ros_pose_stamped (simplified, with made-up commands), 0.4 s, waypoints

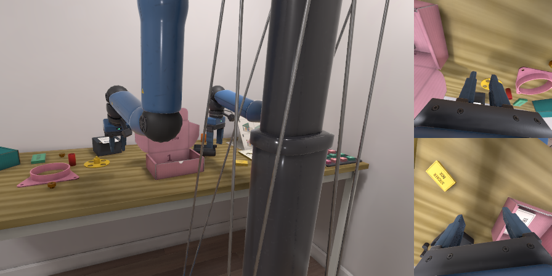R 434 -169 893, 0 2 -100, -46 89 1, 80. L 494 245 910, 40 -2 -92, 6 100 0, 29. Base. Camera -452 419 1194, 82 -51 -25, -52 -86 3
right_pose: {position: {x: 0.4340, y: -0.1694, z: 0.8926}, orientation: {x: -0.236, y: 0.972, z: 0.007, w: 0.002}}
right_gripper: {position: 0.0796}
left_pose: {position: {x: 0.4942, y: 0.2448, z: 0.9100}, orientation: {x: 0.028, y: 0.978, z: -0.006, w: 0.206}}
left_gripper: {position: 0.0289}
base: {forward: 0.0000, left: 0.0000, turn_left: 0.000}

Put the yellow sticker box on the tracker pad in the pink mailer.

right_pose: {position: {x: 0.4019, y: -0.2803, z: 0.8836}, orientation: {x: -0.431, y: 0.902, z: 0.005, w: 0.003}}
right_gripper: {position: 0.0736}
left_pose: {position: {x: 0.4944, y: 0.2449, z: 0.9098}, orientation: {x: 0.028, y: 0.978, z: -0.006, w: 0.206}}
base: {forward: -0.0001, left: 0.0001, turn_left: 0.000}
